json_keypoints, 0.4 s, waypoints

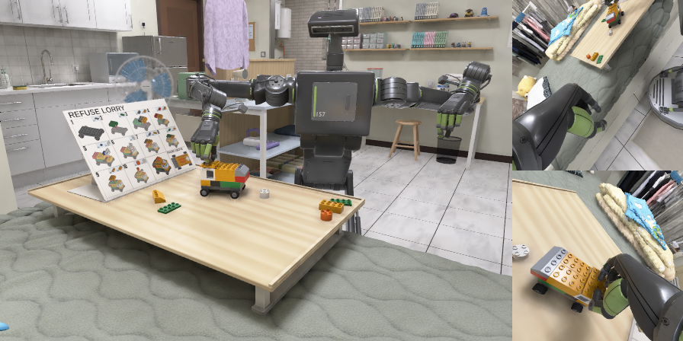R 413 -395 205, 1 0 -100, 100 -7 1, 9, tips 16 29 103, 19 61 104, 6 44 70, -10 40 62, -21 39 56. L 234 359 287, -1 0 -100, -65 76 1, 8, tips 15 -31 125, 15 -63 125, 6 -44 75, -10 -40 66, -22 -39 59. Base. Camera 1512 -102 529, -95 -13 -29, -13 99 0
{"right": {"points": [411.3, -394.7, 325.5, 398.4, -394.2, 205.3, 427.0, -396.2, 205.6], "thumb": [16.2, 28.9, 103.0], "index": [18.6, 61.4, 103.7], "middle": [6.1, 43.5, 70.4], "ring": [-9.8, 39.9, 62.2], "little": [-21.0, 39.3, 56.1]}, "left": {"points": [235.1, 358.7, 406.7, 224.9, 369.7, 286.9, 243.0, 348.5, 286.6], "thumb": [15.1, -30.5, 124.8], "index": [15.2, -63.3, 125.5], "middle": [6.4, -43.6, 74.5], "ring": [-9.9, -40.2, 66.0], "little": [-21.7, -39.4, 59.1]}, "base": [0.0, 0.0, 0.000]}

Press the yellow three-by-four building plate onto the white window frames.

{"right": {"points": [410.6, -394.9, 311.1, 393.0, -393.9, 191.1, 428.7, -396.5, 191.2], "thumb": [17.2, 25.4, 105.9], "index": [17.5, 69.2, 106.6], "middle": [6.1, 43.5, 66.4], "ring": [-9.7, 40.9, 59.2], "little": [-20.7, 40.8, 53.1]}, "left": {"points": [235.9, 358.4, 406.7, 225.6, 369.5, 286.9, 243.7, 348.4, 286.6], "thumb": [14.8, -30.2, 124.7], "index": [15.6, -62.6, 125.3], "middle": [6.4, -43.6, 74.6], "ring": [-9.9, -40.2, 66.1], "little": [-21.2, -39.2, 58.3]}, "base": [0.1, 0.0, 0.000]}
